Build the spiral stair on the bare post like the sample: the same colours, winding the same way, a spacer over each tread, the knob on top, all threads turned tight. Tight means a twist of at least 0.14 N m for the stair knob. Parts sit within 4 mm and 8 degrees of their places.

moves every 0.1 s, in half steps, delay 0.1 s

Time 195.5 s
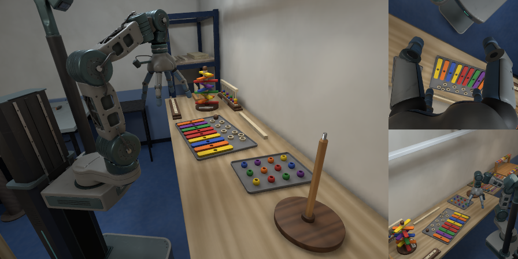C525 R464550456500600500514500599160t500407658i593500658m500593658r407500658e422513405

hold
R500494500
R500480500e500482500
R500464500e500464500
R500452500e500454500
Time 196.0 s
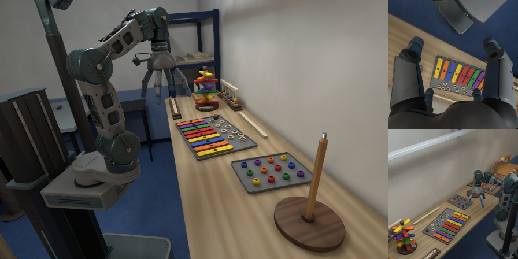C525 R464547456500600500514500599160t500407658i593500658m500593658r407500658e422512405

R500452500e500456500
R500460500e500456498
R500476500e498466496
hold
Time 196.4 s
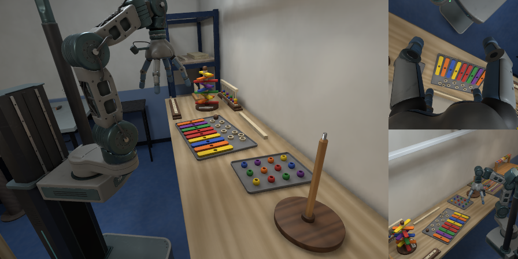C525 R464538456500600500514500599160t500407658i593500658m500593658r407500658e422502405

hold
hold
hold
hold
Rt500483491i500500499m500500499r485500492
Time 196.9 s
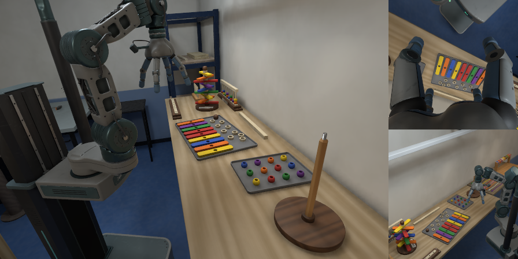C525 R464537456500600500514500599160t500407658i593500658m500593658r407500658e422500404

Rt500474484i482500505m500482505r483500491
Rt500474483r483500491
Rt500482485i482500505m500482505r484500489
Ri482500503m500482503r486500489
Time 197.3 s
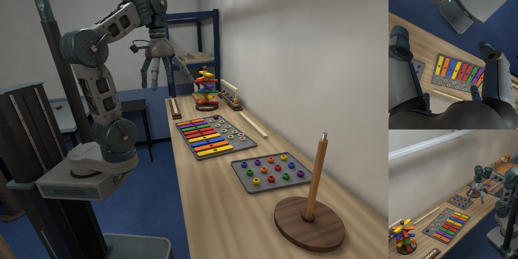C525 R464537456500600500514500599160t500381642i579500662m500579662r390500649e422500405

Ri485500502m500485502r488500491
Rt500496497i488500501m500488501r490500492
Ri491500500m500491500
Ri493500499m500493499
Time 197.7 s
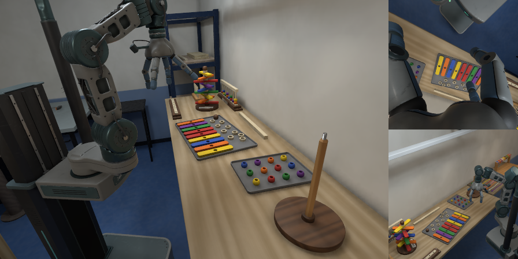C525 R464537456500600500514500599160t500375637i563500664m500563664r376500638e422500405

Ri494500499m500494499r498500498
Ri494500499m500494499r498500498
Ri494500499m500494499r498500498
Ri494500498m500494498
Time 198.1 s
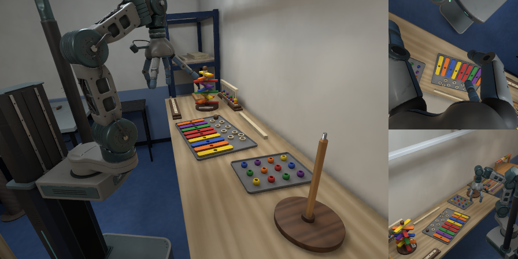C525 R464537456500600500514500599160t500374636i555500663m500555663r373500635e422500405

Ri495500498m500495498 B500500498
Ri495500498m500495498 B501500491
Ri494500498m500494498 B503500480
Ri494500498m500494498 B504500469
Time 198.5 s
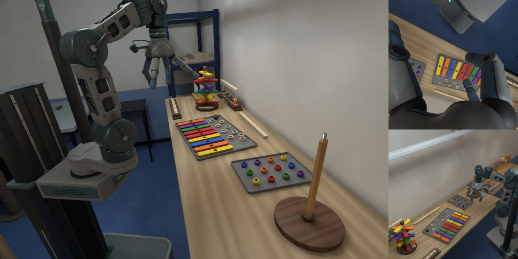C525 R465537454500600500516500599156t500374636i549500661m500549661r372500634e422500404

Ri494500497m500494497 B505500460
R500500498i495500498m500495498 B506500451
B507500444
B508500437
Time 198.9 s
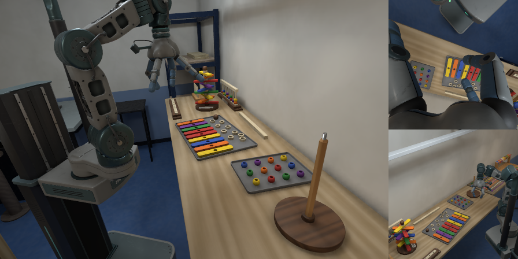C525 R470537441500600500528500596150t500374636i542500658m500542658r372500634e421500398

B508499431
B509499426
R500498498 B510499423
R500500498 B510499421
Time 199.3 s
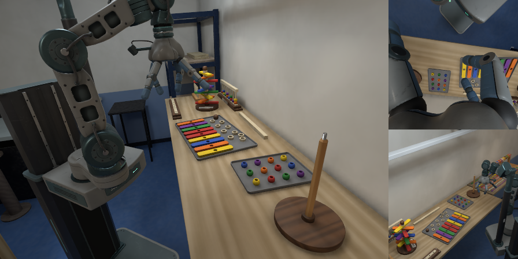C525 R475537419500600500548500588149t500374636i541500658m500542658r372500634e417500388

R499500498 B510499420
B510499421
B510499423
B509499425
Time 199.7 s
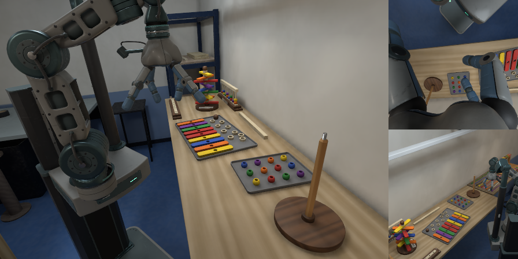C525 R474537393500600500568500574149t500374636i541500658m500542658r372500634e411500377

B509499430
B508499436
B507499443
R500500503 B506499451
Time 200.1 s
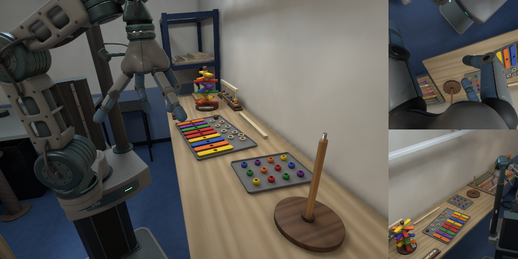C525 R469537372500600500582500558149t500374636i541500658m500541658r372500634e403500369

B505499459
R501500501 B504500468
B503500478
B502500488
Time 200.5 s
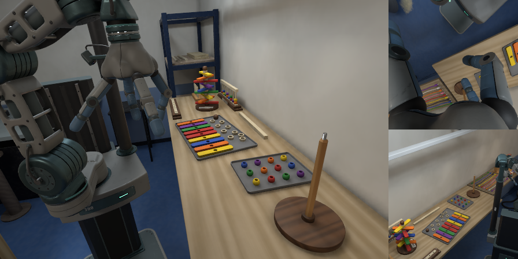C525 R464537361500600500588500548149t500374636i541500658m500541658r372500634e397500365

R501500501 B501500498
B501500506
B502500515
B504500524
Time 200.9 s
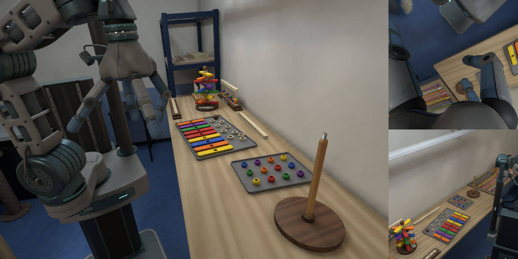C525 R464537360500600500588500548149t500374636i541500658m500541658r372500634e397500364

B506500532
R501500501 B508500539
B510500546
B511500553
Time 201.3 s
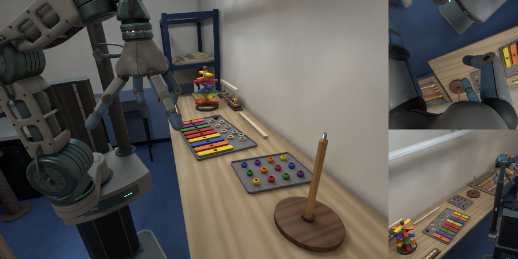C525 R471537366500600500583500556149t500374636i541500658m500541658r372500634e403500363

B512500559
B513500564
B514501570
R500500500 B515501575
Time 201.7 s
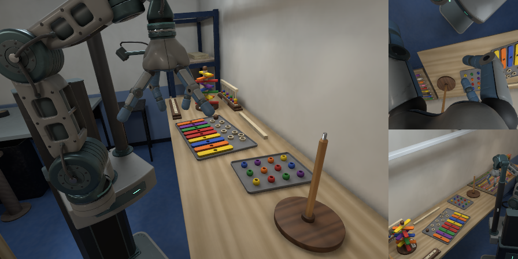C525 R482537378500600500571500570149t500374636i541500658m500541658r372500634e415500362

B516501578
B517501580
B517501583
R501500502 B517501585
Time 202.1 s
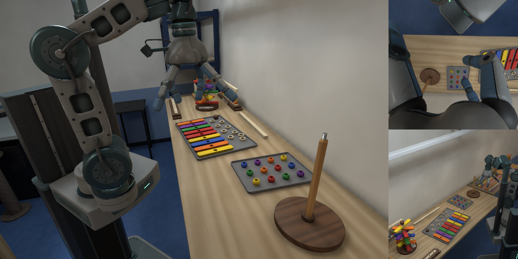C525 R492537395500600500553500585149t500374636i541500658m500541658r372500634e431500365

B517501586
B517501585
B517501584
B517501582
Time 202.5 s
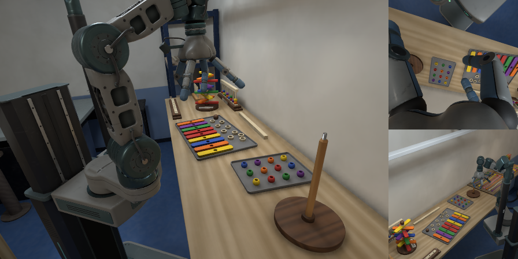C525 R498537417500600500530500595149t500374636i541500658m500541658r372500634e446500372

B516501579
B516501575
B515501570
R500500498 B513501566
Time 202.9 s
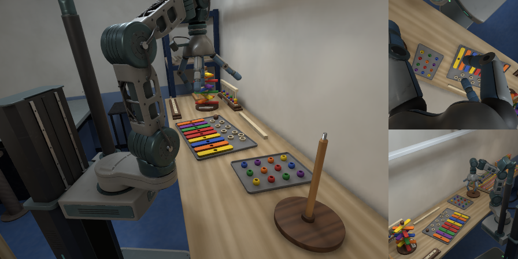C525 R499537437500600500508500600149t500374636i541500658m500541658r372500634e459500382

B512501560
B511501553
B510501545
B508501538
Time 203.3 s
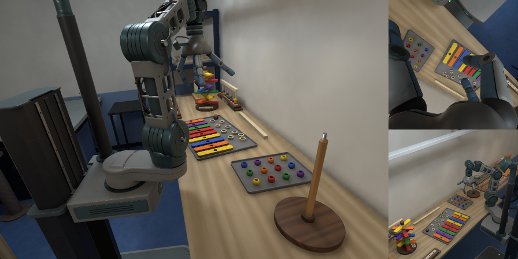C525 R497537452500600500490500600149t500374636i541500658m500541658r372500634e468500391

B507501531
B505500523
R501500498 B503500515
B501500507
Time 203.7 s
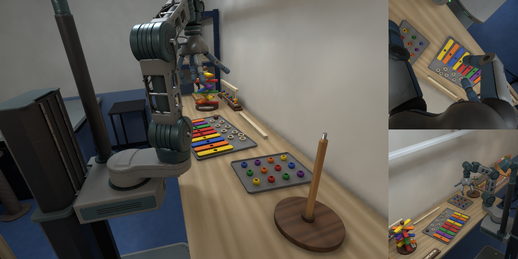C525 R495538459500600500481500598149t500374636i541500658m500541658r372500634e471500397

R501498498
hold
hold
hold
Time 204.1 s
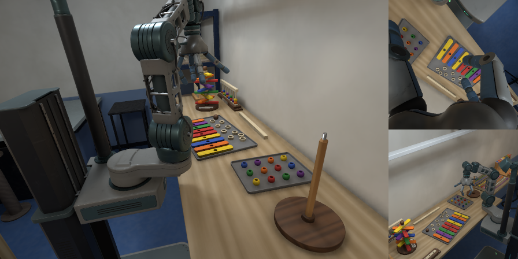C525 R495537460500600500481500598149t500374636i541500658m500541658r372500634e472500397

hold
B505500500
B513500500
B518500501
B513500501
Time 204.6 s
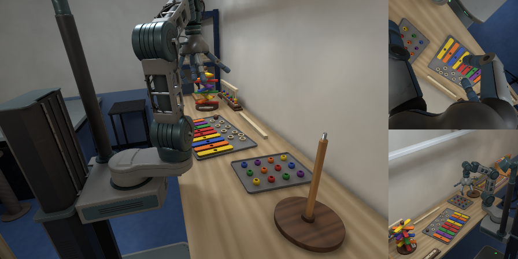C525 R497537460500600500481500598149t500374636i541500658m500541658r372500634e474500398

hold
hold
hold
hold
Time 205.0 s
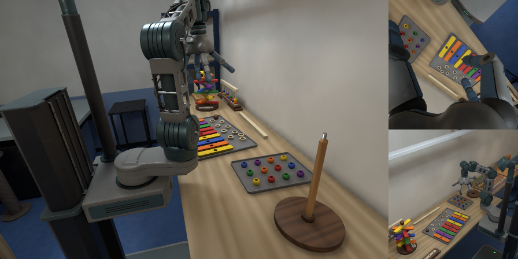C525 R500537461500600500481500598149t500374636i541500658m500541658r372500634e477500399

hold
hold
R501494516501494498500
R503490537501488498500
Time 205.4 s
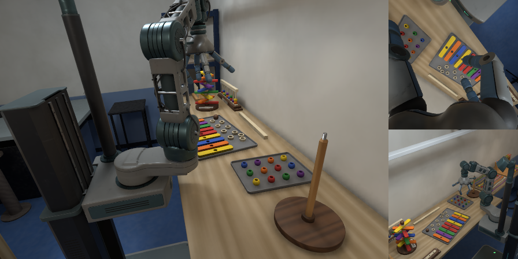C525 R500537461500600500480500598149t500374636i541500658m500541658r372500634e477500399

R502486565504478497500
R504488586504468495500
R505502593507464494500
R504518590507462494500
